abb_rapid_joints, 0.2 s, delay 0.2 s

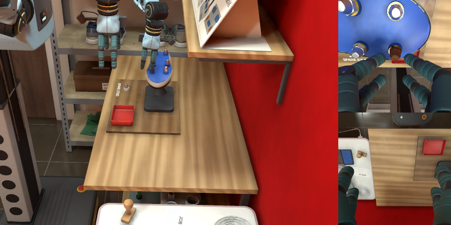R joints -18 137 32 128 -50 68 141, 359 -200 418, 0 0 -100, 0 100 0, 112, tips 19 -66 131, 19 66 131, -19 66 131, -19 -66 131. L joints 83 24 -95 85 -88 86 -30, 469 72 247, -14 0 -99, -1 -100 0, 25, tips 19 21 131, 19 -21 131, -19 -21 131, -19 21 131. Torso joints 813. Base. Camera 496 -1264 940, 4 82 -57, 100 -2 5
T_ROB_R: MoveAbsJ [-18.0,136.9,32.0,128.3,-50.3,68.4,141.3], vmax, fine, tool0;
T_ROB_R: g_MoveTo 111.7;
T_ROB_R: Set_thumb [18.6,-65.8,131.2];
T_ROB_R: Set_index [18.6,65.7,131.2];
T_ROB_R: Set_middle [-18.6,65.7,131.2];
T_ROB_R: Set_ring [-18.6,-65.7,131.2];
T_ROB_L: MoveAbsJ [83.5,24.3,-94.6,85.2,-88.2,86.1,-30.1], vmax, fine, tool0;
T_ROB_L: g_MoveTo 25.2;
T_ROB_L: Set_thumb [18.6,20.8,130.9];
T_ROB_L: Set_index [18.6,-20.6,131.2];
T_ROB_L: Set_middle [-18.6,-20.6,131.2];
T_ROB_L: Set_ring [-18.6,20.6,131.1];
Set_torso [813.4];
Set_base [0.0,0.0,0.0];

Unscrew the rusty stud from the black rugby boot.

T_ROB_L: MoveAbsJ [82.5,24.2,-95.2,85.0,-89.4,84.8,-30.0], vmax, fine, tool0;
T_ROB_L: g_MoveTo 25.4;
T_ROB_L: Set_thumb [18.6,20.4,131.4];
T_ROB_L: Set_index [18.6,-20.7,131.5];
T_ROB_L: Set_middle [-18.6,-20.7,131.5];
T_ROB_L: Set_ring [-18.6,20.8,131.5];
Set_base [-0.1,0.0,0.0];
